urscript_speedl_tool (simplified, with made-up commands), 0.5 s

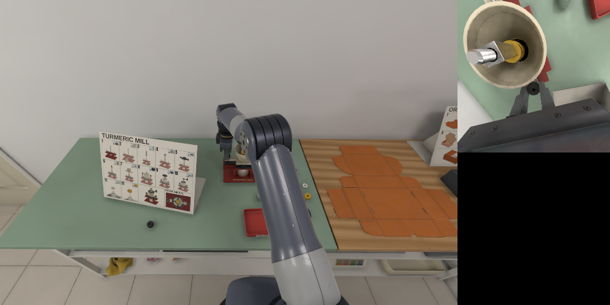R -7 648 620, -1 100 0, -11 0 -99, 24. Base. Camera 781, 0 71 70, 100 0 0

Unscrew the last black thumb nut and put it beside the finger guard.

speedl(in_tool([0.000, 0.001, -0.001, 0.00, 0.00, -2.23]), a=5)
rq_move(230)
set_base([0.000, 0.000, 0.000])
